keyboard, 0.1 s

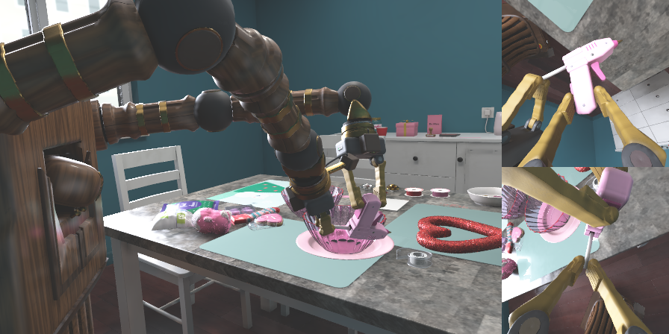R 129 235 714, 28 78 55, 19 52 -83, 5. L 216 193 718, 3 92 -38, 96 8 26, 30. Camera 1152, -1 16 99, 100 5 0

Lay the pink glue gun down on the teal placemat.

R> d2 f1 w1 x5 L> x30
